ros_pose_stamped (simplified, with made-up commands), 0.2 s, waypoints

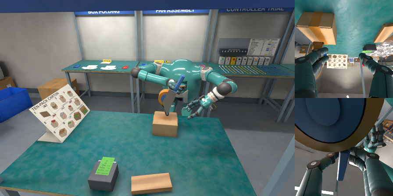R 578 61 341, 91 36 21, -19 82 -54, 16, tips 0 -19 145, 12 16 147, -12 13 146. L 695 175 254, 17 -69 -70, 97 23 1, 77, tips 0 47 146, 12 -47 147, -12 -47 147. Base. Camera 1510 233 765, -82 -33 -46, -37 93 -1
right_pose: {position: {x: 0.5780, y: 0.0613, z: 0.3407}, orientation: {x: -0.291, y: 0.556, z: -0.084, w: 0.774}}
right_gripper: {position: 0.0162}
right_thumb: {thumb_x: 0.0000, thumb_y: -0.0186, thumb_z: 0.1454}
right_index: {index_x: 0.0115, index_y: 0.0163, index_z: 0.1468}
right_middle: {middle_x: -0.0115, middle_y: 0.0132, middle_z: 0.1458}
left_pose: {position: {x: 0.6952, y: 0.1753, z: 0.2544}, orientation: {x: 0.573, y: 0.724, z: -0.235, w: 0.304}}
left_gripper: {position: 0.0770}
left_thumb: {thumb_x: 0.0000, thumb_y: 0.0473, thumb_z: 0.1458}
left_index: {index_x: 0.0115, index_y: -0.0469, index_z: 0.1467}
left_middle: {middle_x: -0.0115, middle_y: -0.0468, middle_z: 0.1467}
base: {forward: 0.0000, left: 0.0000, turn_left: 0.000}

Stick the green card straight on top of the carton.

right_pose: {position: {x: 0.5894, y: 0.0076, z: 0.3448}, orientation: {x: -0.251, y: 0.568, z: -0.051, w: 0.782}}
right_gripper: {position: 0.0014}
right_thumb: {thumb_x: 0.0000, thumb_y: 0.0018, thumb_z: 0.1366}
right_index: {index_x: 0.0115, index_y: -0.0099, index_z: 0.1340}
right_middle: {middle_x: -0.0115, middle_y: -0.0035, middle_z: 0.1381}
left_pose: {position: {x: 0.6949, y: 0.1754, z: 0.2544}, orientation: {x: 0.573, y: 0.724, z: -0.235, w: 0.304}}
left_gripper: {position: 0.0767}
left_thumb: {thumb_x: 0.0000, thumb_y: 0.0472, thumb_z: 0.1458}
left_index: {index_x: 0.0115, index_y: -0.0465, index_z: 0.1467}
left_middle: {middle_x: -0.0115, middle_y: -0.0471, middle_z: 0.1467}
base: {forward: 0.0000, left: 0.0001, turn_left: 0.000}
